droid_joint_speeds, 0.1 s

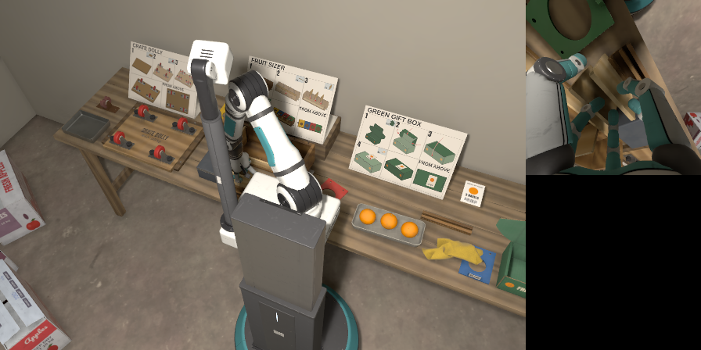R joints -61 38 122 -17 18 -13, 292 374 111, 10 0 -99, 0 100 0, 74, tips 0 -70 147, 21 -7 147, 19 26 147, -19 26 147, -21 -7 146. Torso joints 824. Base. Camera -729 -339 1653, 54 32 -78, 44 -90 -7

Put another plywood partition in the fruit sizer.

[0.00, 0.04, -0.03, -0.02, -0.02, 0.02, 0.53, 0.000, 0.000, 0.000, 0.000, 0.000, 0.000, 0.000, 0.000, 0.000, 0.000, 0.000, 0.000, 0.000, 0.000, 0.000, 0.000, 0.000, 0.000, 0.00]
